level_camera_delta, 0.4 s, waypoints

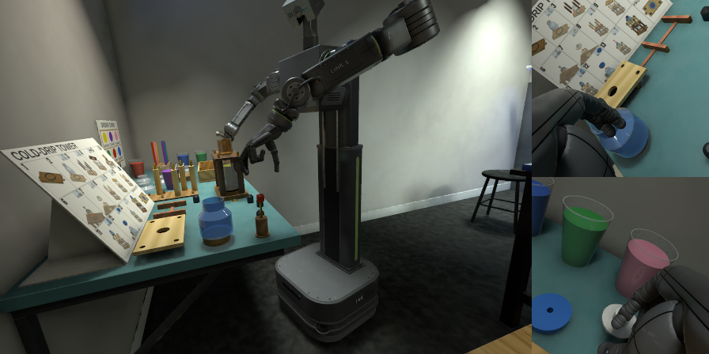R -303 205 1544, -31 95 -5, -32 -5 95, 8, tips 13 25 105, 13 54 105, 5 36 62, -8 34 56, -18 33 50. L -21 127 612, 0 100 0, 100 0 3, 65, tips 13 0 105, 20 -78 105, 5 -78 105, -8 -34 55, -18 -33 50. Base. Camera 1032, -2 24 97, 100 7 0

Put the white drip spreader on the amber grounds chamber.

R497530577495534503501t500499500i500500500m500500500r500500500l500500500 L500500500500500500501t500500500i500500500m500500500r500500500l501500499 B500500500
